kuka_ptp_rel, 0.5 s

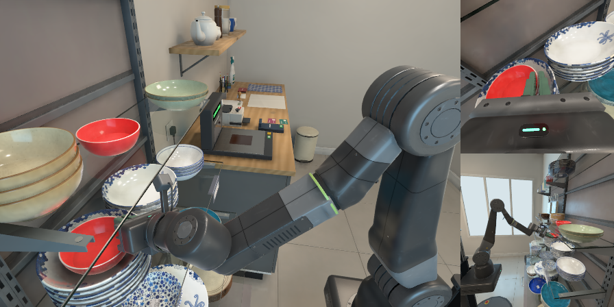R joints -17 27 98 -100 38 137, 682 57 125, 85 -38 -37, -49 -83 -26, 6. Torso joints 473. Camera 409 408 519, 12 -86 -50, -99 -15 2

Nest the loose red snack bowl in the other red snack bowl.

PTP_REL {A1 -1.43, A2 -3.94, A3 1.80, A4 3.65, A5 0.85, A6 -3.65}
GRIP(0.0)
